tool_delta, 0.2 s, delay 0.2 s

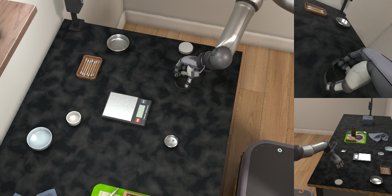R 117 1187 903, -30 94 -19, -53 0 85, 43, tips 13 3 105, 17 58 105, 3 60 105, -11 53 102. Camera 1214, 0 82 57, 100 0 0

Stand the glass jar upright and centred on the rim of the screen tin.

R549469453503500493485t501526497i500485496m500492497r501496499
